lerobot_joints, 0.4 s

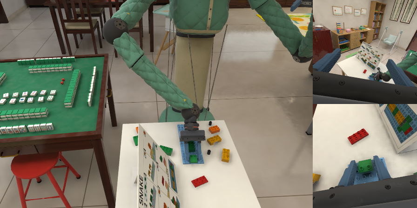R joints 78 21 -123 85 12 -49 -70, 896 -31 17, 76 10 -64, 12 -99 -1, 42. L joints 18 43 14 134 -106 63 -8, 660 346 602, 78 -61 -15, -63 -77 -11, 110. Torso joints 798. Camera 1581 -134 852, -78 -7 -62, -9 100 0
{"right_j1.pos": 77.7, "right_j2.pos": 21.5, "right_j3.pos": -123.0, "right_j4.pos": 85.4, "right_j5.pos": 11.9, "right_j6.pos": -48.9, "right_j7.pos": -70.0, "right_grip.pos": 38, "left_j1.pos": 18.1, "left_j2.pos": 43.1, "left_j3.pos": 14.4, "left_j4.pos": 134.1, "left_j5.pos": -105.8, "left_j6.pos": 63.1, "left_j7.pos": -7.9, "left_grip.pos": 100, "t1.pos": 797.9}

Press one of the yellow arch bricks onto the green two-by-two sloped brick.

{"right_j1.pos": 80.1, "right_j2.pos": 21.6, "right_j3.pos": -123.0, "right_j4.pos": 88.1, "right_j5.pos": 14.7, "right_j6.pos": -51.1, "right_j7.pos": -70.5, "right_grip.pos": 40, "left_j1.pos": 17.9, "left_j2.pos": 43.2, "left_j3.pos": 14.6, "left_j4.pos": 134.2, "left_j5.pos": -105.7, "left_j6.pos": 63.1, "left_j7.pos": -7.9, "left_grip.pos": 100, "t1.pos": 798.0}
